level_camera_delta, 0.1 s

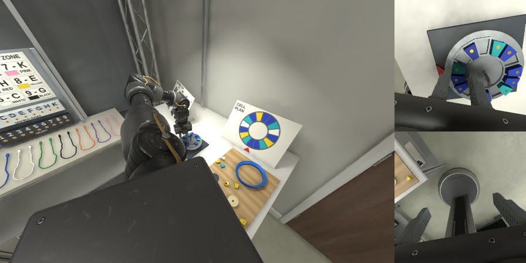R 268 388 -67, 0 100 0, 39 0 -92, 110. L -92 634 652, 0 100 0, 93 0 36, 30. Base. Head 67 41. Camera 720, 0 66 75, 100 0 0

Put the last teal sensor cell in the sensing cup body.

R500500499500500500500 L543480470500502500504 B500500500
